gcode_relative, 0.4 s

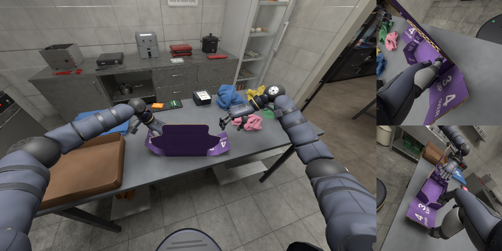R 544 -242 986, 1 15 -99, 6 99 15, 67, tips 15 6 124, 24 87 126, 6 89 125, -10 40 67, -21 39 59. L 564 124 895, 11 23 -97, 14 96 24, 0, tips 64 -96 79, 23 -80 104, 5 -84 111, -13 -78 106, -31 -69 91. Base. Camera 129 -7 1418, 72 -5 -70, -7 -100 0

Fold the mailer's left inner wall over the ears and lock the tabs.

T1 G91 G1 X-6.9 Y-58.1 Z-18.9 A7.1 B-0.3 C-0.1 S53.8
T1 M100 (thumb) 0.0 5.2 -0.2
T1 M100 (index) 0.0 -0.5 -0.1
T1 M100 (middle) 0.0 -1.2 -0.7
T1 M100 (ring) 0.1 0.0 -2.3
T2 G91 G1 X0.3 Y0.7 Z-0.2 A-0.1 B-1.7 C-0.3 S0.0
T2 M100 (index) 0.0 -0.7 1.1
